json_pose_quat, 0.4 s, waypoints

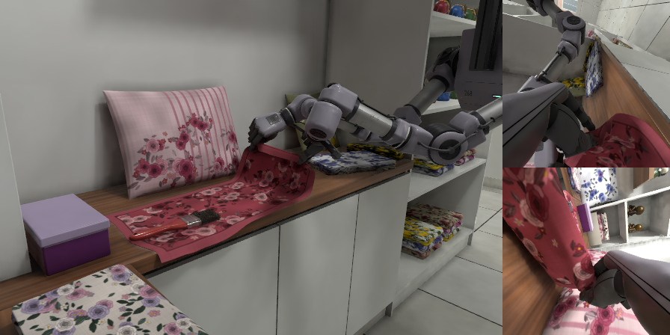R 763 -160 109, 52 -41 -75, 75 64 18, 0, tips 14 43 124, 21 55 125, 5 45 63, -12 43 56, -28 40 51. L 624 4 111, 37 -55 -74, 69 70 -18, 3, tips 14 -25 124, 20 -40 121, 5 -45 63, -12 -43 55, -28 -40 51. Base. Camera 902 1023 376, -11 -96 -27, -99 11 1
{"right": {"position": [0.763, -0.160, 0.109], "rotation": [0.348, 0.419, 0.836, -0.069], "gripper": 0.000, "thumb": [0.014, 0.043, 0.124], "index": [0.021, 0.055, 0.125], "middle": [0.005, 0.045, 0.063], "ring": [-0.012, 0.043, 0.056], "little": [-0.028, 0.040, 0.051]}, "left": {"position": [0.624, 0.004, 0.111], "rotation": [0.290, 0.324, 0.876, -0.209], "gripper": 0.003, "thumb": [0.014, -0.025, 0.124], "index": [0.020, -0.040, 0.121], "middle": [0.005, -0.045, 0.063], "ring": [-0.012, -0.043, 0.055], "little": [-0.028, -0.040, 0.051]}, "base": [0.000, 0.000, 0.000]}

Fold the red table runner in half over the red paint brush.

{"right": {"position": [0.764, -0.160, 0.109], "thumb": [0.016, 0.053, 0.120], "index": [0.020, 0.046, 0.121]}, "left": {"position": [0.625, 0.005, 0.111], "gripper": 0.000, "thumb": [0.016, -0.030, 0.123], "index": [0.020, -0.038, 0.121], "middle": [0.005, -0.044, 0.063], "ring": [-0.012, -0.043, 0.056], "little": [-0.027, -0.040, 0.051]}, "base": [0.077, 0.063, -0.002]}
